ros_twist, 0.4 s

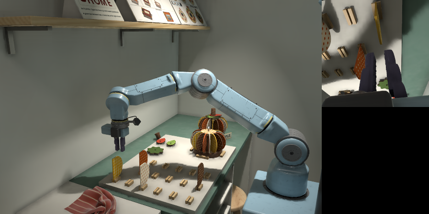R 646 267 147, -1 -1 -100, 100 3 -1, 13. Base. Camera 47 1084 581, 45 -86 -26, -89 -46 0

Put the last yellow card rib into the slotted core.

twist: {linear: {x: 0.010, y: 0.026, z: -0.019}, angular: {x: -0.01, y: -0.01, z: -0.06}}
gripper: {position: 0.013}
cmd_vel: {linear: {x: 0.000, y: 0.000}, angular: {z: 0.000}}
